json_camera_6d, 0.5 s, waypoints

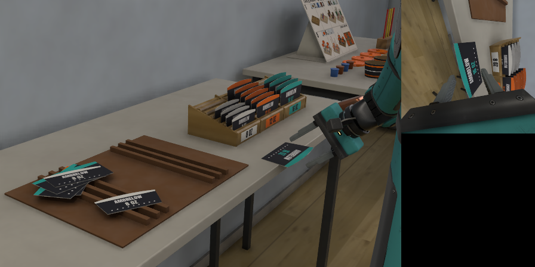R 236 37 1120, -65 45 61, -52 -85 7, 59. Camera 430, 2 -94 -34
{"arm": {"position": [0.236, 0.037, 1.120], "rotation": [-0.556, 0.272, -0.785, -0.521, -0.851, 0.074], "gripper": 0.059}}

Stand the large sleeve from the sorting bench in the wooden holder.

{"arm": {"position": [0.233, 0.046, 1.125], "rotation": [-0.563, 0.268, -0.782, -0.161, -0.963, -0.215], "gripper": 0.030}}
